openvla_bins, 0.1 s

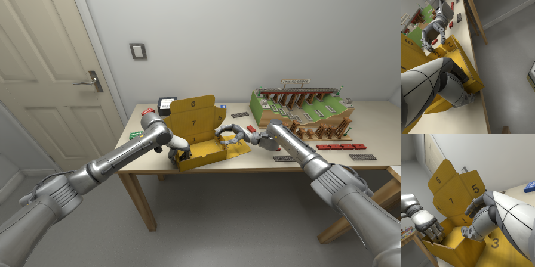R 97 25 807, -91 41 -4, -38 -79 47, 34, tips 16 31 133, 24 82 135, 7 83 135, -9 84 131. L -98 128 761, -16 78 61, -93 9 -36, 22, tips 15 -31 134, 20 -70 134, 6 -70 134, -11 -69 130. Base. Camera 1480, 0 -75 -66

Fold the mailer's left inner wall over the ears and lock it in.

128 128 128 128 128 128 114 128 128 128 128 128 128 128 128 128 128 128 128 128 127 127 129 130 126 79 127 127 129 128 127 128 128 128 128 128 128 128 128 128 128
